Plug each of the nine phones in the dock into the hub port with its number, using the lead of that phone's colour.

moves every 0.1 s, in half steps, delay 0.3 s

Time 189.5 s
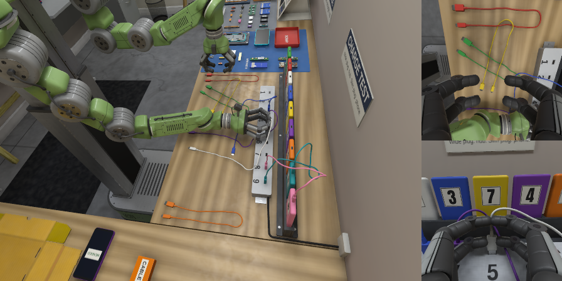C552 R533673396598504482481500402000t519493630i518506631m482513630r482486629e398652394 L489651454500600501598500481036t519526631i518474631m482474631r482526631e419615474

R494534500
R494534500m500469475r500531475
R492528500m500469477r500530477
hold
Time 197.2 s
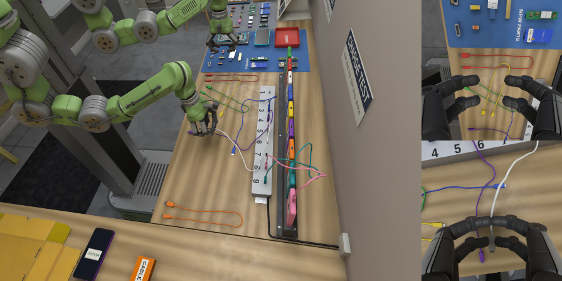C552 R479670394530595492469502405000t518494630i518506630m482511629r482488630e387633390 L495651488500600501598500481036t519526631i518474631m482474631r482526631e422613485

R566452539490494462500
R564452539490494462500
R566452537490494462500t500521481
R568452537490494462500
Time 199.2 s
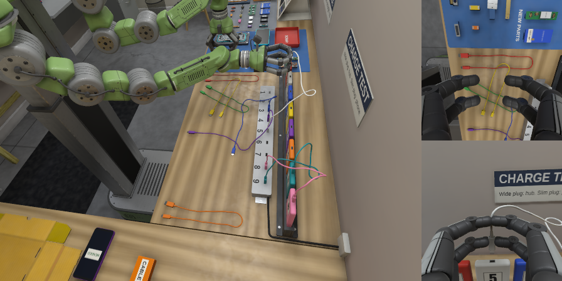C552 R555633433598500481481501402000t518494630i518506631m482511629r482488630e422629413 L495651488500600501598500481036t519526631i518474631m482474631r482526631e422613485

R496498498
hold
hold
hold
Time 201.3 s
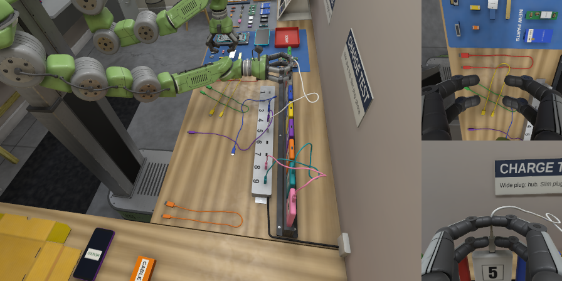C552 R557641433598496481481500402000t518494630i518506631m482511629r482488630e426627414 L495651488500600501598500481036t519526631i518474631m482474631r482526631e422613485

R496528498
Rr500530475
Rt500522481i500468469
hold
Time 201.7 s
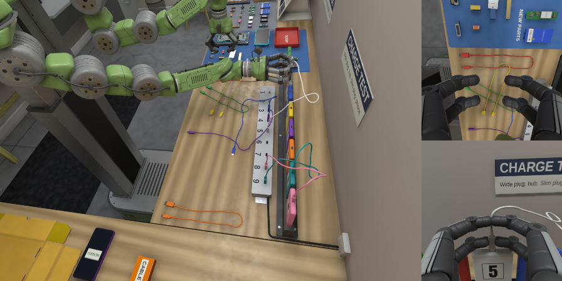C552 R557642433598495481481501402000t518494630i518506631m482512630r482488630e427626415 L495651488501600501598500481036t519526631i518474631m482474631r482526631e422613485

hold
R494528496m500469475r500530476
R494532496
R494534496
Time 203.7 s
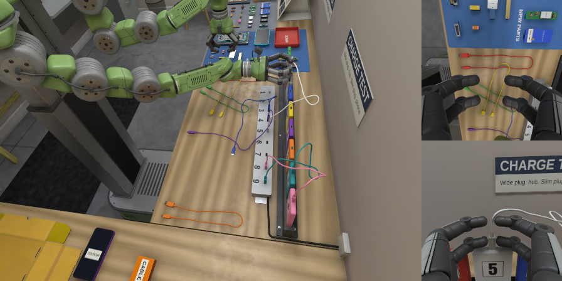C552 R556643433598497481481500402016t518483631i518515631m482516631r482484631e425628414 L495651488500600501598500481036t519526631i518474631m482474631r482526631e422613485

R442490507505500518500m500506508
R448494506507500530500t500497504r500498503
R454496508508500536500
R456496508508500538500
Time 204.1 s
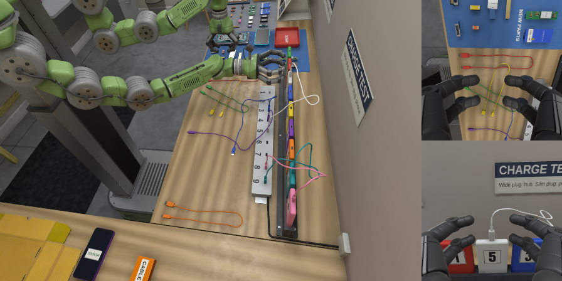C552 R549641434598499481481500402053t518466635i518535636m482536636r482464636e416636412 L495651488500600501598500481036t519526631i518474631m482474631r482526631e422613485

R454500500508500540500
R452504490508502540500
R443508470508502540500t500499500
R436512451508502540500
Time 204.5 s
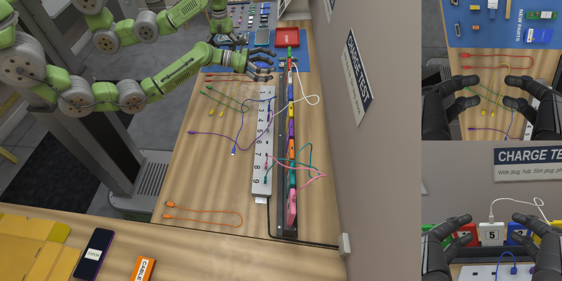C552 R537640436595524482482501402063t518461641i518540641m482540642r482459641e409636411 L495651488500600501598500481036t519526631i518474631m482474631r482526631e422613485

R431518431508502536500
R430522417507504532500t500501498i500497496m500497496r500504496
R432524411507506530500t500506493i500491490m500492489r500509490
R434524409505506530500t500512490i500488491m500489490r500512491
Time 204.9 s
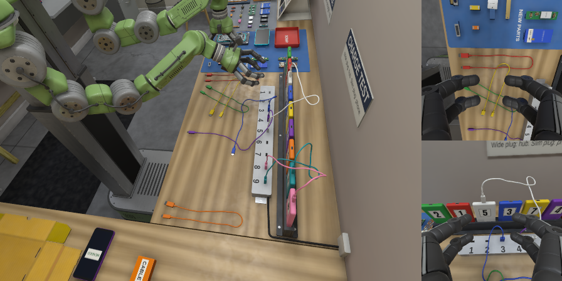C552 R527643433586548484481501402064t518461641i518540641m482540642r482459641e406634408 L495651488500600501598500481036t519526631i518474631m482474631r482526631e422613485

R432526409505506530500i500489494m500489493r500511494
R432526409505506530500i500490498m500490498r500510498
R432526407505504530500t500502499i500494499m500495499r500506499
R434526407505504528500t500503500i500495500m500495500r500505500
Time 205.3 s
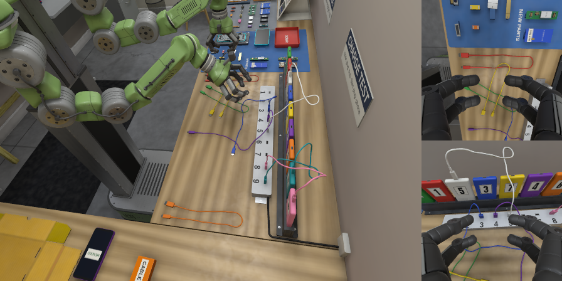C552 R511648414571569486479502402048t518467634i518531633m482532633r482469633e399636400 L495651488500600501598500481036t519526631i518474631m482474631r482526631e422613485

R434526407503506528500t500506500r500503500
R432528407503506530500t500505499i500496499m500497499r500504499
R432528407505506530500t500511495i500485492m500486493r500514492
R432528407505506530500t500502500i500499500m500499500r500501500
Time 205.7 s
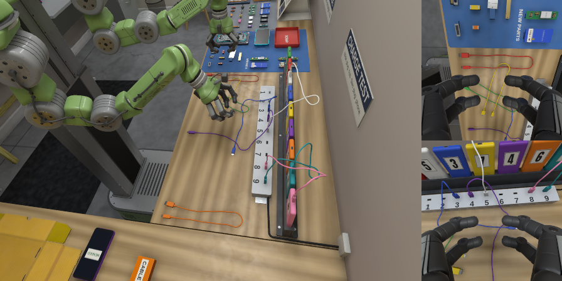C552 R496654396556582488477502403033t518474631i518522631m482523630r482478631e393636392 L495651488500600501598500481036t519526631i518474631m482474631r482526631e422613485

R432528407503506528500t500504499i500494498m500493498r500506498
R432528407503506526500t500497503i500507504m500506504r500493504
R430530407503504526500
R430528407503504524500t500497501i500506502
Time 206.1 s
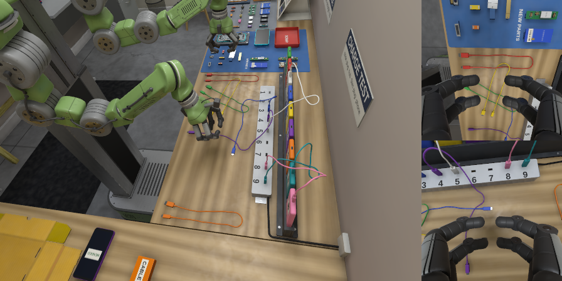C552 R482660377538592491474501403014t518483628i518513627m482514627r482487627e388634386 L495651488500600501598500481036t519526631i518474631m482474631r482526631e422613485

R430528409503504524500
R430528409501504522500m500501500
R430528409501504522500
R432530411503504522500
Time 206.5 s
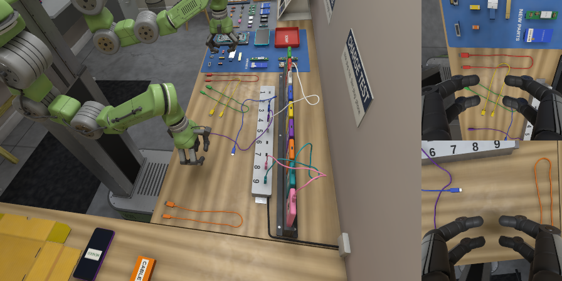C552 R470665361523597493473500404022t518481631i518518630m482519630r482481630e385632382 L495651488500600501598500481036t519526631i518474631m482474631r482526631e422613485

R436538419503504522500
R445548430503504520500
R464552456501502516500
R483546479500500510500
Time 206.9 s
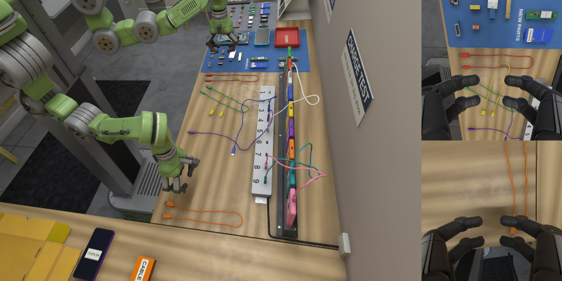C552 R453672340506600496471498404025t518479630i518520630m482520631r482480631e384629377 L495651488500600501598500481036t519526631i518474631m482474631r482526631e422613485

R494528494
hold
hold
hold
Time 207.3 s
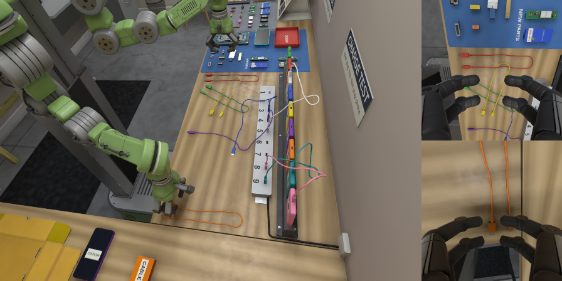C552 R446681330495600498470497405025t518480630i518520630m482520631r482480631e385630373 L495651487500600501598500481036t519526631i518474631m482474631r482526631e422613485

hold
hold
R502520500498504500500
R504540498496508500500
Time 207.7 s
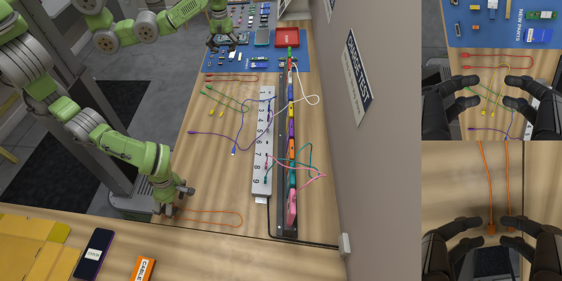C552 R445683330494600498470496405025t518480630i518520630m482520631r482480631e385631373 L495651488500600501598500481036t519526631i518474631m482474631r482526631e422613485

R502542498
R500530500498502500500t500503500i500497500m500497500r500503500
R498518500t500506500i500495500m500495500r500505500
R496510500m500495500r500505500
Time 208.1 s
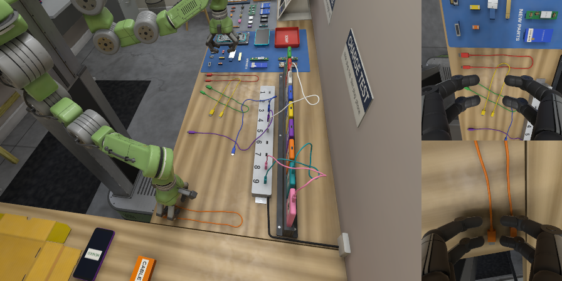C552 R446689329493600497467495406025t518480630i518520630m482520631r482480631e386633373 L495651488500600501598500481036t519526631i518474631m482474631r482526631e422613485

Ri500495500m500495500r500505500
Ri500495500m500495500r500505500
Rt500501501i500495500m500500499r500500501
Rt500502501i500495500m500500499r500499500
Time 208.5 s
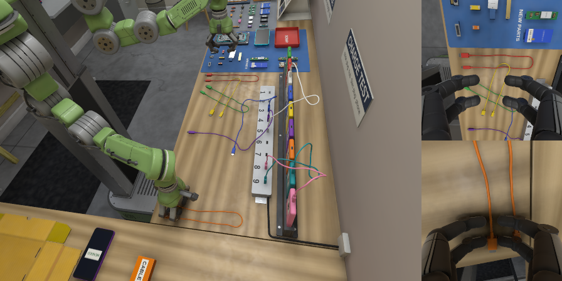C552 R446691329494600496466494406015t518485629i518516630m482516631r482485630e386635374 L495651488500600501598500481036t519526631i518474631m482474631r482526631e422613485

Rt500503501i500495500
Ri500495501
Rt500503502i500496501
Ri500496500
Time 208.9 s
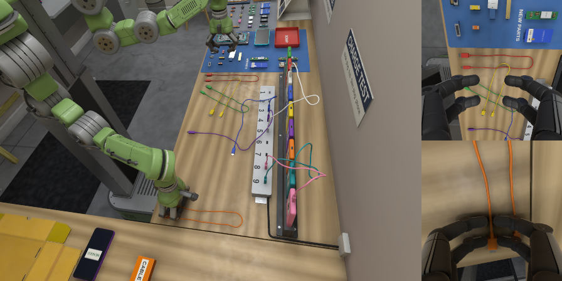C552 R446691329494600496466494406007t518487629i518510630m482515631r482485630e386635374 L495651488500600501598500481036t519526631i518474631m482474631r482526631e422613485

Rt500503501i500495500
Rt500503501
Ri500495500
Rt500503498i500493495m500492496r500508496
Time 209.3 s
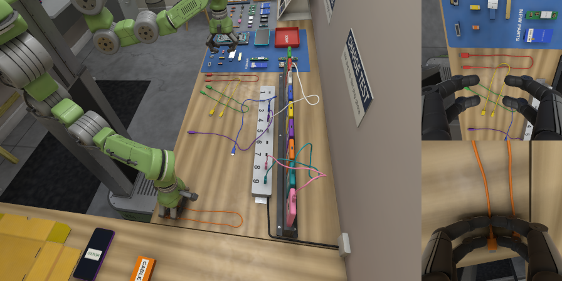C552 R446691329494600496466494406000t518491629i518506630m482515631r482485630e385635374 L495651488500600501598500481036t519526631i518474631m482474631r482526631e422613485

Rt500512492i500480485m500479487r500521487
Rt500519485i500471473m500470477r500530477
Rt500521484i500469470m500469475r500532474
hold
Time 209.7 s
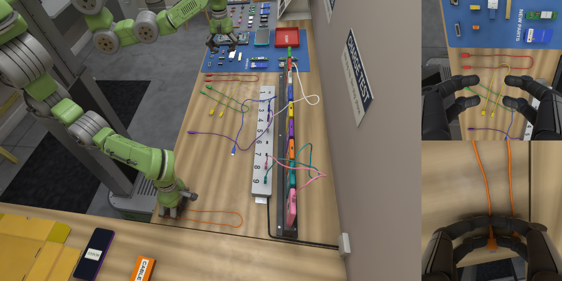C552 R446691329494600496466494406000t518491630i518505631m482514630r482486630e385635374 L495651488500600501598500481036t519526631i518474631m482474631r482526631e422613485

Rt500520484i500468470
R496502502
R498484502
R500460504502500498500
R515436513497500488500
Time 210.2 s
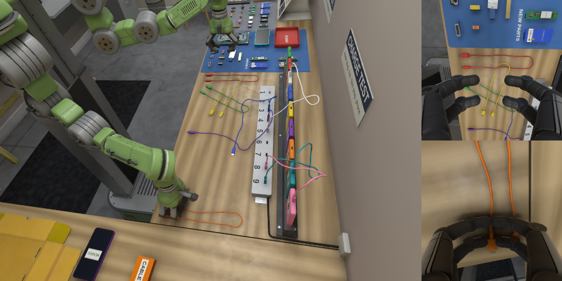C552 R446691329494600495466493406000t518493629i518505630m482513629r482486630e386635374 L495651488500600501598500481036t519526631i518474631m482474631r482526631e422613485

R529430527493502478500m500468474
R546444536491500470500
R558462540489500466500
R566472541488500464500
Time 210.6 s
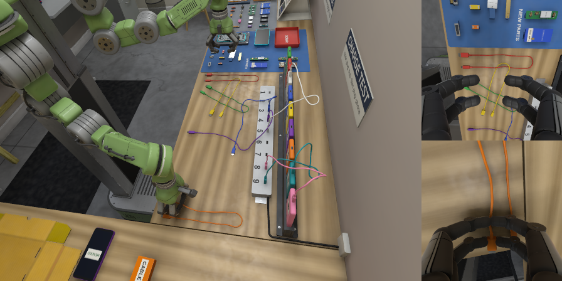C552 R448684330497600495466494406000t518492629i518505630m482513629r482486630e385633374 L495651487500600501598500481036t519526631i518474631m482474631r482526631e422613485

R570474539488500464500
R570474539490500464500
R568472539490500462500
R558472542488500462500
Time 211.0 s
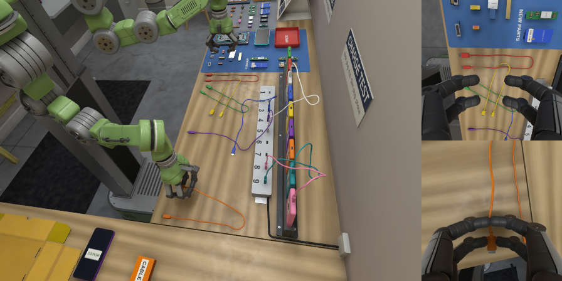C552 R460675338520597487464495407000t518492629i518505630m482513630r482486630e381636379 L495651488500600501598500481036t519526631i518474631m482474631r482526631e422613485

R544474544488500462500
R534476545488500462500
R528476545488498462500
R528476547488498462500
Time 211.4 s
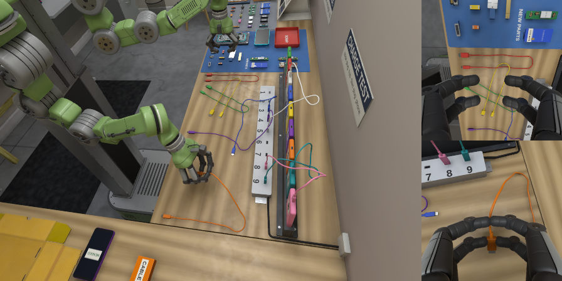C552 R475669346544588480463497407000t518492629i518505630m482513630r482486630e379641382 L495651488500600501598500481036t519526631i518474631m482474631r482526631e422613485

R534480549488498464500
R542484548488498464500
R550486550488496462500
R558490550488492462500t501521483
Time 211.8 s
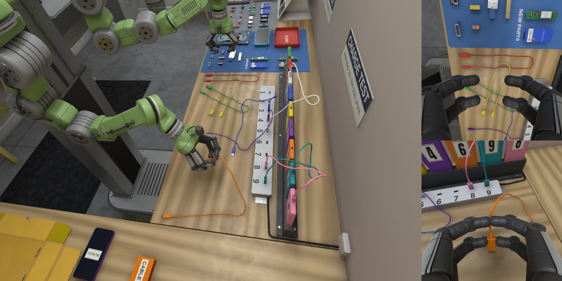C552 R483663356565571474463499407000t518492629i518505630m482513630r482486630e370646386 L495651488500600501598500481036t519526631i518474631m482474631r482526631e422613485

R562494551490490464500
R566500553490490464500r500533473
R570504553488488464500
R576510551488488464500t499521483
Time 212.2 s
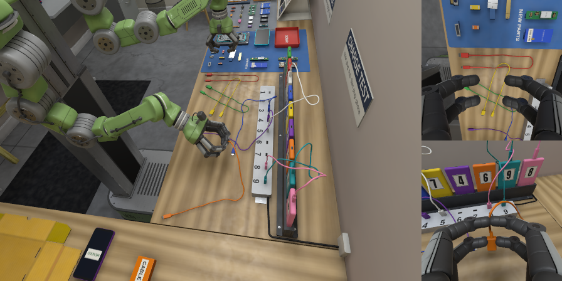C552 R494660367582549471466501406000t518492630i518505630m482513630r482486630e368650387 L495651488500600501598500481036t519526631i518474631m482474631r482526631e422613485

R582518542491488466500
R585530528491488470500
R583538512493490476500t499521482i500468469
R568538499495494484500i500468468
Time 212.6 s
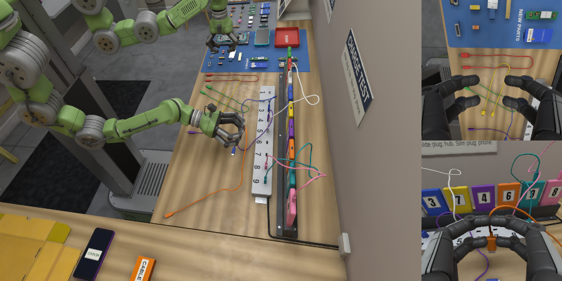C552 R509660378593525475473502404000t519492630i518504630m482513630r482486630e374653388 L495651488500600501598500481036t519526631i518474631m482474631r482526631e422613485

R548528492498496492500
R524514491498498496500
Ri500468469
hold
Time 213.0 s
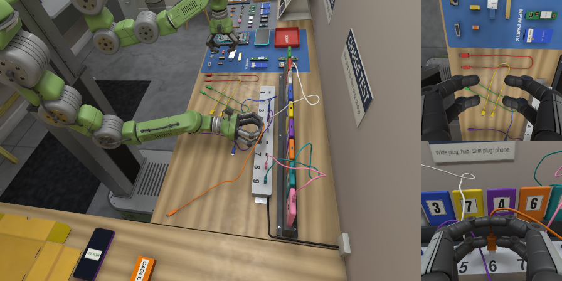C552 R526667383598507480480501402000t518493630i518504631m482513630r482486630e388656389 L495651488500600501598500481036t519526631i518474631m482474631r482526631e422613485

hold
hold
hold
hold
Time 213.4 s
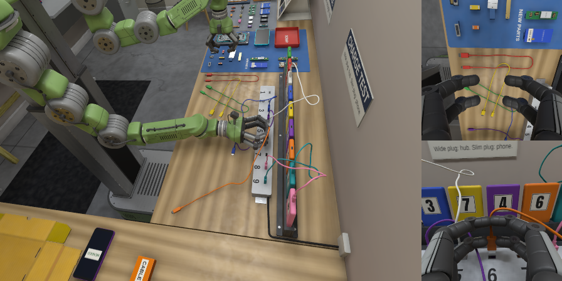C552 R529669382598505481481501402000t518493630i518504631m482513630r482486630e391656389 L495651488500600501598500481036t519526631i518474631m482474631r482526631e422613485

R498498500
hold
hold
hold
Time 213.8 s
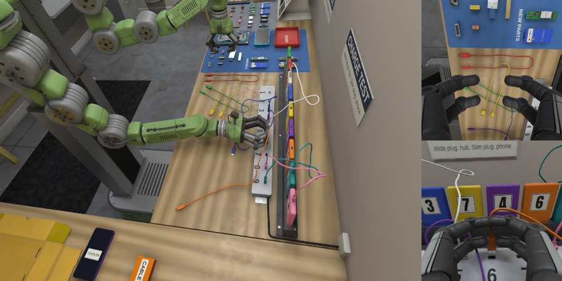C552 R530669382598505481481501402000t518493630i518504631m482513630r482486630e391656389 L495651488500600501598500481036t519526631i518474631m482474631r482526631e422613485

Rt501521483
hold
R498500498
R498508500t500521482i500468468
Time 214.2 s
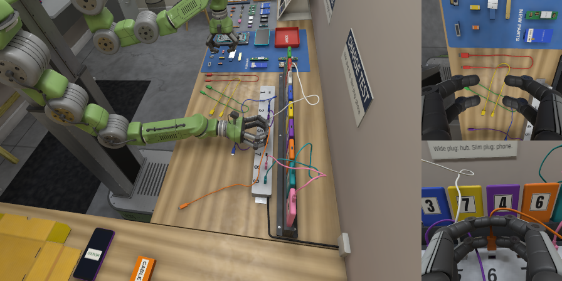C552 R530669382598505481481501402000t518493630i518504631m482513630r482486630e391656389 L495651488500600501598500481036t519526631i518474631m482474631r482526631e422613485

R498516502498498498500
R500516502
R498512500
R498512498
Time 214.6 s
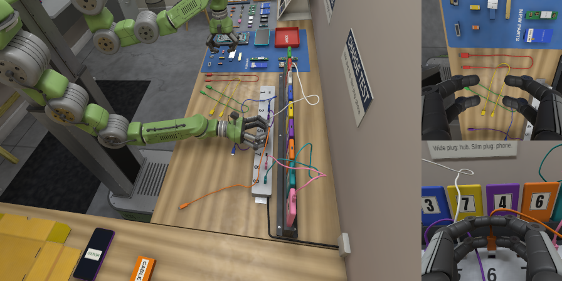C552 R530669382598505481481501402000t519493630i518504631m482513630r482486630e392656389 L495651488500600501598500481036t519526631i518474631m482474631r482526631e422613485

R496514500
R494518500
R494524500
R494528500m500467473
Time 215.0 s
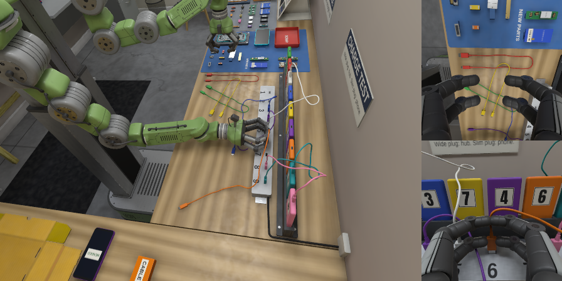C552 R530672383598504482482500402000t519493630i518504631m482513630r482486630e392656389 L495651488500600501598500481036t519526631i518474631m482474631r482526631e422613485

R494526500
hold
R494524500r500533472
hold
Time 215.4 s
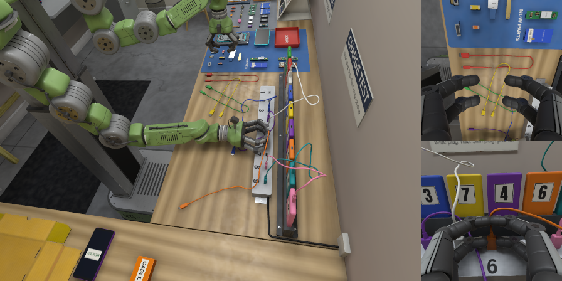C552 R530674382598503482482500402000t519493630i518504631m482513630r482486630e393656389 L495651488500600501598500481036t519526631i518474631m482474631r482526631e422613485

hold
R494514500t500518484i500471472m500470476r500531476 L487506483500512502500t500495500i500505500m500505500r500495500
R494506500t500507493i500486487m500483489r500518488 L473512467498528502500
R494500500t500492500i500508497m500501498r500500498 L462516456498544502500i500505500
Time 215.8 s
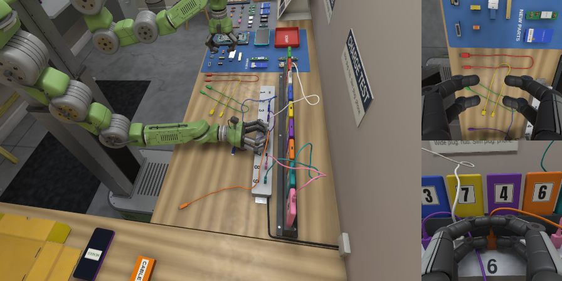C552 R530674382598503482482500402000t519493630i518504631m482513630r482486630e393656389 L495651488501600501598500481036t519526631i518474631m482474631r482526631e422613485

R494498500t500496500i500508499m500499500r500502500 L456516454498556502500t500496497i500508496m500508496r500492496e465520487
R494494500t500490502i500514501m500505501r500496501 L454516452496568502500t500501500i500501500m500501500r500499500e467526487
R492492500t500488501i500516502m500511501r500490500 L452518452496576502500t500499499i500505498m500505498r500495498e468524489
R480490503t500485501i500517501m500518500r500483499 L452518452496580502500t500493497i500513495m500512495r500488495
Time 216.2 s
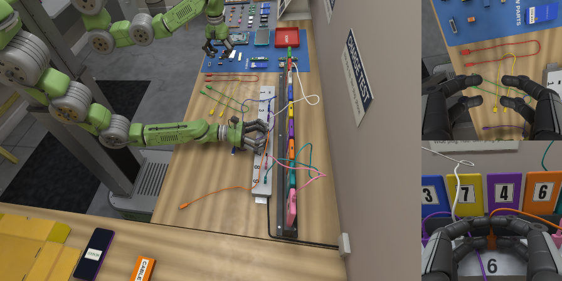C552 R530674383598504482482500402001t519490629i518507628m482514630r482485630e392656389 L489654481499600500591501458026t519521631i518479631m482479630r482521630e417614484

R466488505t500485502i500517503m500517503r500482502 L454518452496582502500t500500501i500498501m500498501r500502501
R454486508500500502500t500486507i500517510m500516510r500483510 L454518450496582502500m500494503r500506503
R450480510500500506500t500489509i500512510r500489510e474506499 L454518452496578502500e476522491
R452470508503500512500r500495507 L458516456496566502500
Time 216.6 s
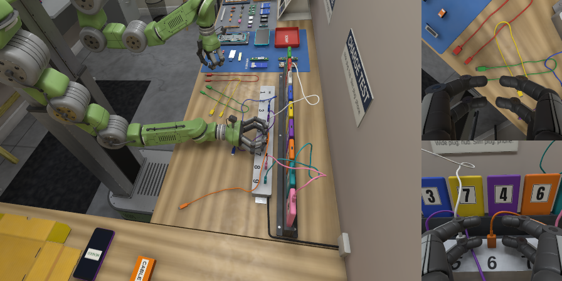C552 R528674383598504482482500402030t519477631i518523631m482524631r482477631e390656389 L481657472498600499561500421016t519518629i518486628m482486628r482514628e409619481

R454462506505500518500m500501502e474498499 L464514462496554502500e482518495
R454456508505500526500 L464514466496544502500
R454448510505500532500 L467512467496538502500
R454444510508500536500 L475508473496528500500
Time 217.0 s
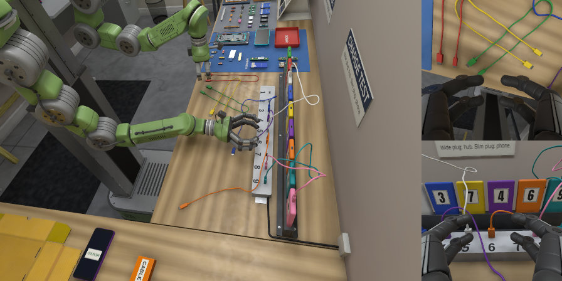C552 R517669384598511482482500402063t519461640i518540641m482540641r482459641e380657389 L471661461495600498505498400024t519521631i518480630m482480630r482520630e403622480

R456448506510502536500t500499500 L485506487
R458456502512504536500t500499501
R460466496518508535500 L500500500
R462474490527516533500
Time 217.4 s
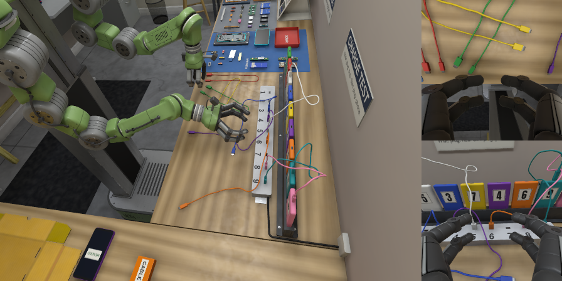C552 R509660386594531482481501402063t519461641i518540641m482540641r482460641e375655388 L465664455494600497481496402024t519521631i518480630m482480630r482520630e399624479

R463482484535524530500
R465488481539532530500t500504495i500495493m500495493r500505493
R467492479543538530500t500510489i500490489m500489489r500511489
R469494477543544528500t500511490i500489491m500489491r500511491
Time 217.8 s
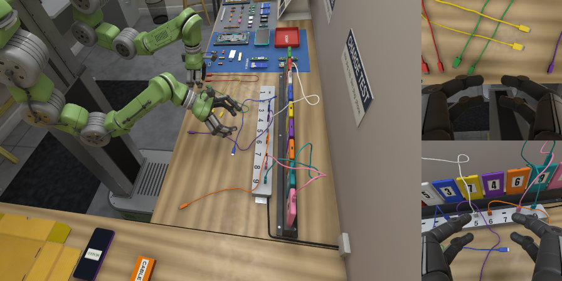C552 R499653385580557484473511404064t519460642i518540641m482540641r482460641e378651389 L465664454494600497481496402024t519521631i518480630m482480630r482520630e399624479

R467496475541548528500i500497495m500497495r500503495
R467496473539552528500i500498499m500497499r500502499
R467496475537552528500t500502500i500497500m500497500r500503500
R469496475535554528500t500500505i500490497m500490497r500510497
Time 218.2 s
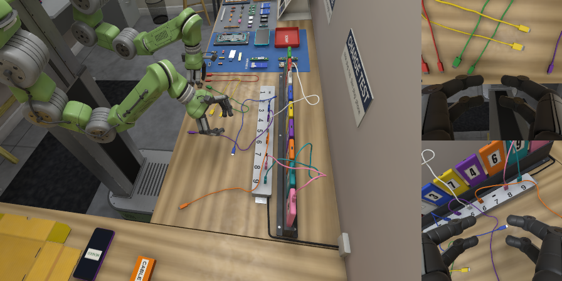C552 R492652382565575486449528419045t519470632i518530632m482530632r482470632e386646388 L465664454494600497481496402024t519521631i518480630m482480630r482520630e399624479

R469498475533554531500t500493504i500499500m500499500r500502500
R467498477529556531500t500501498i500500501
R467498479525556531500t500503496
R469496479521554531500m500501501
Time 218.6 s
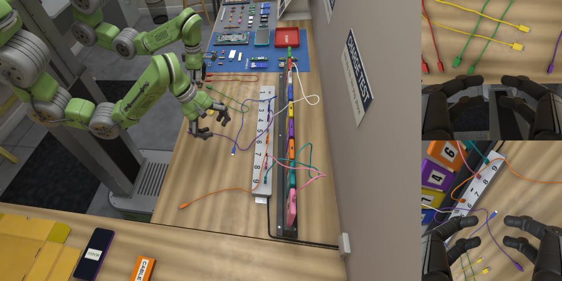C552 R485652378543590489419533452037t519473632i518526630m482525630r482474630e394639386 L465664454494600497481496402024t519521631i518480630m482480630r482520630e399624479

R469496479519548531500
R471498483515538529500
R475498487509528522500
R484498493505518514500
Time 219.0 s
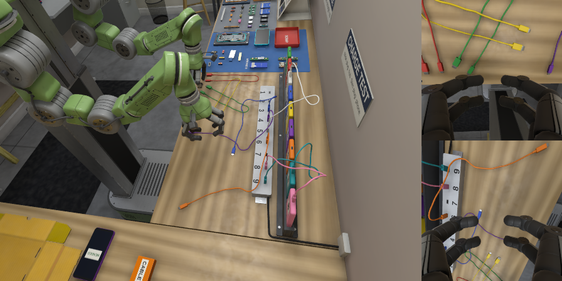C552 R477651372515599496401515499036t519474631i518526631m482526631r482474631e400629383 L465664454494600497481496402024t519521631i518480630m482480630r482520630e399624479

R492500498502508508500
hold
R498500500500500500500
hold
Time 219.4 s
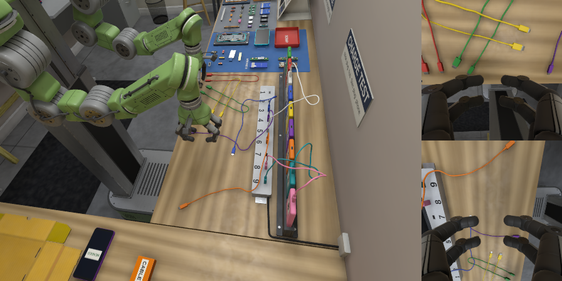C552 R473651370501600500402501518036t519474630i518526631m482526631r482474631e401618381 L465664454494600497481496402024t519521631i518480630m482480630r482520630e399624479

hold
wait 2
R496500502
hold
hold
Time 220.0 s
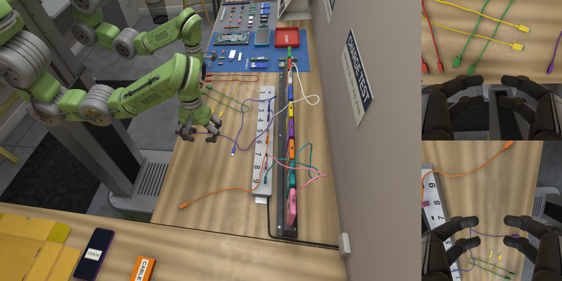C552 R473651370500600501402500518036t519474630i518526631m482526631r482474631e401617381 L465664454494600497481496402024t519521631i518480630m482480630r482520630e399624479

R498498500
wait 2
B500506500
B500518500
B501533500
B501545501
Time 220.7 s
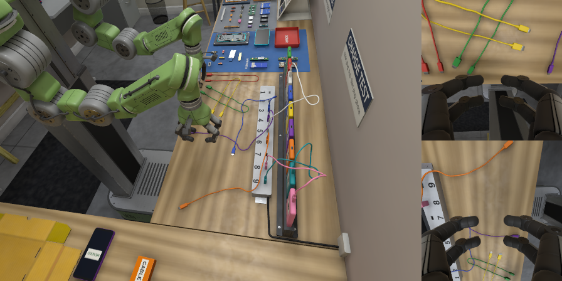C552 R472651370500600501402500518036t519474630i518526631m482526631r482474631e401617381 L465664454494600497481496402024t519521631i518480630m482480630r482520630e399624479

B501553501
B501558501
B501558500
B501555500
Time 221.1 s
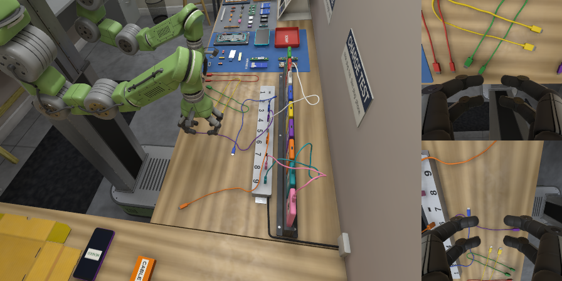C552 R475652381500600501402500518036t519474630i518526631m482526631r482474631e404617393 L467664465494600497481496402024t519521631i518480630m482480630r482520631e401624491

B501548500
B501537501
B500524501
B500511500
